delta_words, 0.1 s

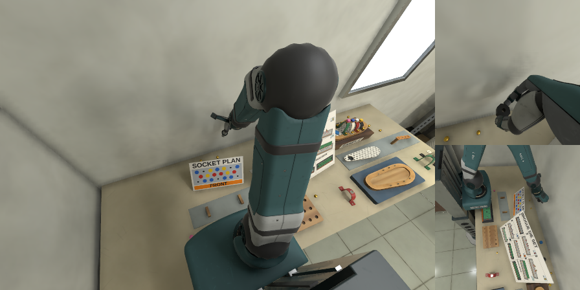R 36 613 557, -33 94 2, 35 10 93, 13, tips 15 28 124, 15 68 125, 6 45 62. Base. Head -23 52. Camera 1621, 0 79 62, 100 0 0

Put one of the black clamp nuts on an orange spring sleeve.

R left 37 near 23 ccw 5 close 13t501510498i501489497m500500500 B500500500 E501500
